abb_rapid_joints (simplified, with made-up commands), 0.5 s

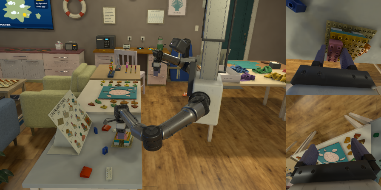R joints 107 74 -82 110 -76 111 -141, 420 -420 293, 0 0 -100, 0 100 0, 94. L joints 68 58 -70 108 79 -95 -123, 491 316 72, 0 1 -100, 16 -99 -1, 42. Torso joints 279. Base. Camera 65 1511 832, 22 -91 -36, -97 -25 2
T_ROB_R: MoveAbsJ [107.0,73.8,-81.8,109.8,-76.5,111.2,-141.0], v10, fine, tool0;
T_ROB_R: g_MoveTo 94.0;
T_ROB_L: MoveAbsJ [67.9,57.7,-69.7,108.4,79.3,-95.5,-122.7], v10, fine, tool0;
T_ROB_L: g_MoveTo 42.5;
Set_torso [279.3];
Set_base [0.0,0.0,0.0];

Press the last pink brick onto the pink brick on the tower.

T_ROB_L: MoveAbsJ [72.8,48.7,-70.3,107.4,81.1,-99.7,-118.9], v150, fine, tool0;
T_ROB_L: g_MoveTo 48.5;
